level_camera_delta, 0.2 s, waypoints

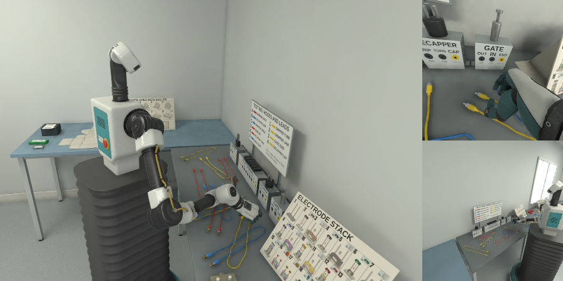R 213 807 1066, 9 91 41, 97 1 -23, 13, tips 17 26 106, 18 65 106, 6 44 73, -10 40 66, -21 39 59. Base. Camera 846, 1 37 93, 100 -4 0

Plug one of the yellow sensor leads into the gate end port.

R500505501500500500497t500503499i500496499m500500500r500500501l500500500 B500500500
